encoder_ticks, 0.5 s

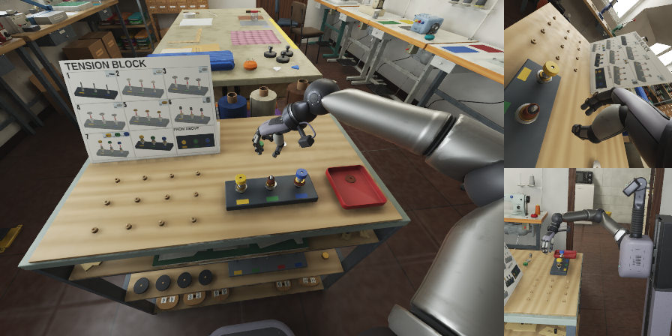R joints 127 49 59 94 -50 -53 -29, 525 -102 105, 2 2 -100, 48 88 2, 27, tips 12 19 104, 20 59 105, 5 59 105, -8 33 55. Torso joints 619. Base. Head -7 47. Camera 130 -11 471, 68 -8 -73, -12 -99 0
3492,2608,2725,3121,1483,1449,1714,27,12,19,104,20,59,105,5,59,105,-8,33,55,619,0,0,2048,1970,2582

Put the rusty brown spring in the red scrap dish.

3580,2714,2701,3306,1455,1433,1760,27,13,19,104,20,59,105,5,59,105,-8,33,55,619,0,0,2048,1970,2582
